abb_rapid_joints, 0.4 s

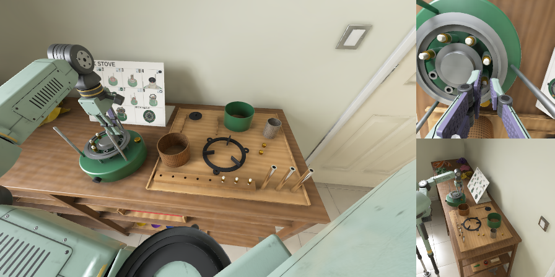R joints -54 104 78 87 76 102 83, 763 82 130, 0 0 -100, 88 -48 0, 14. Torso joints 606. Base. Head -28 46. Camera 227 -38 507, 61 -33 -72, -47 -88 0
MoveAbsJ [-53.7,104.3,78.1,86.6,76.3,102.5,82.8], vmax, fine, tool0;
g_MoveTo 13.7;
Set_torso [606.5];
Set_base [0.0,0.0,0.0];
Set_head [-28.0,46.0];

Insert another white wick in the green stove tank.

MoveAbsJ [-53.5,105.4,77.1,85.7,75.3,103.6,83.0], vmax, fine, tool0;
g_MoveTo 24.8;
Set_base [-0.2,0.0,0.0];
